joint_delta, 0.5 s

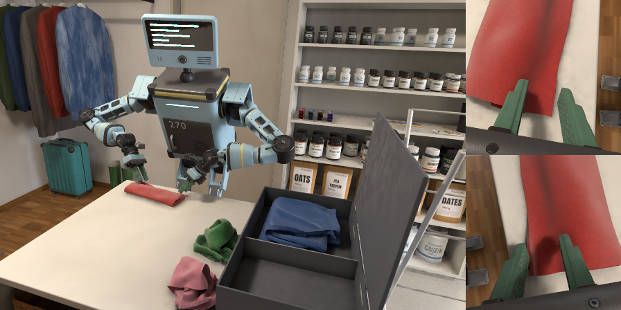R joints 62 66 -78 141 40 -44 168, 317 -134 840, 27 59 -76, 95 -6 30, 34. L joints 78 55 -91 135 47 -47 167, 338 92 834, 19 -58 -80, -96 6 -28, 34. Torso joints 439. Base. Camera 1453 667 1467, -90 -28 -35, -31 95 4

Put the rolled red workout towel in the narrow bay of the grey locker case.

R571582503487786570344500 L530565548487754532347500 B500500500
